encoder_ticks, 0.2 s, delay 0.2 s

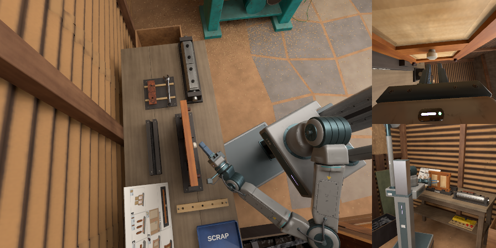R joints -64 104 -62 124 -27 17 56, 458 -204 166, 21 -98 0, 0 0 100, 17. Torso joints 608. Base. Camera 602 -89 1072, -14 -26 -96, -88 47 0
1324,3229,1346,3464,1745,2243,2688,17,608,0,0,2048

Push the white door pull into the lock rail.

1198,3202,1399,3608,1769,2218,2711,60,608,0,0,2048
